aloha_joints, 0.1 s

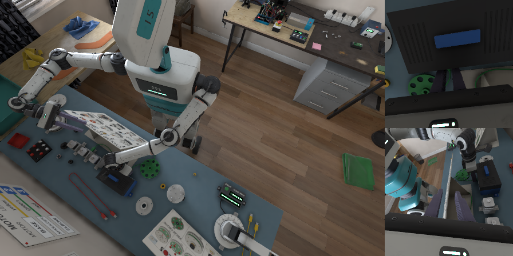R joints 95 80 -94 83 -33 95 -55, 393 -338 289, -11 82 -56, 84 -22 -50, 35. L joints 74 -17 -90 38 -104 81 44, 510 -105 32, 1 0 -100, -22 -98 0, 15. Torso joints 379. Base. Camera 585 310 1100, -40 -12 -91, -31 95 1
[1.287, -0.300, -1.572, 0.669, -1.817, 1.405, 0.770, 0.12, 1.653, 1.398, -1.637, 1.441, -0.582, 1.659, -0.967, 0.27, 0.379, 0.000, 0.000, 0.000]

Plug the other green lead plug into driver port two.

[1.288, -0.287, -1.570, 0.690, -1.816, 1.404, 0.778, 0.00, 1.653, 1.398, -1.637, 1.441, -0.582, 1.659, -0.966, 0.27, 0.379, 0.000, 0.000, 0.000]
